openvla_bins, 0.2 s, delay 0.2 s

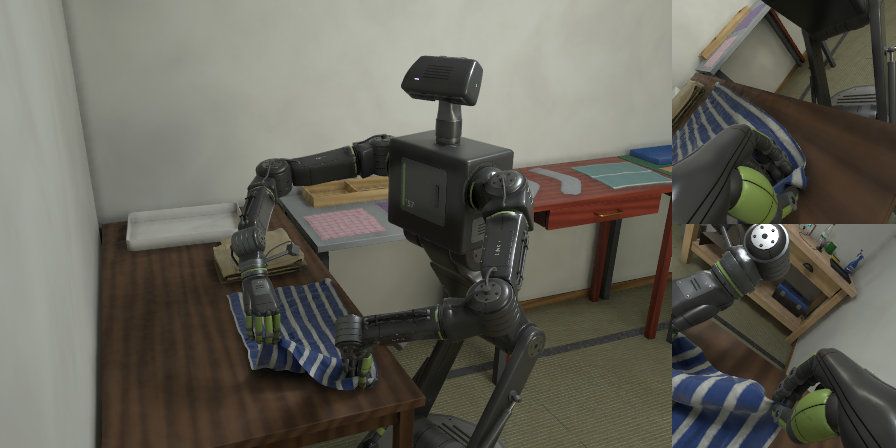R -148 256 1430, 3 95 32, 33 30 -90, 0, tips 16 43 122, 21 57 125, 5 57 125, -13 50 122, -27 53 109. L 64 366 1473, 1 92 39, -14 39 -91, 15, tips 16 -35 122, 21 -63 124, 4 -66 124, -13 -65 122, -28 -67 109. Base. Camera 899, -1 -93 -37

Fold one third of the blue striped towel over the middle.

128 128 128 128 128 128 0 128 128 128 128 128 128 128 128 128 128 128 128 128 128 128 128 128 128 128 128 128 107 128 131 128 128 126 128 128 127 128 128 128 128 128 128 128 128 128 128
